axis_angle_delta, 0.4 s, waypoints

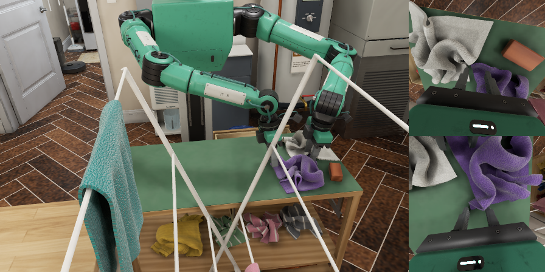R 621 217 868, 15 12 -98, 99 -2 15, 38. L 615 349 876, -15 -9 -98, 99 -2 -15, 38. Base. Camera 1498 -81 1531, -85 7 -53, 10 99 -4

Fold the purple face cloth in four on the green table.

right position: 0.0 0.7 -1.0; rotation: -0.15 -0.99 -0.02 0.1
left position: 0.0 0.0 -1.5; rotation: 0.29 -0.96 -0.02 1.3
base: 0.0 0.0 0.0
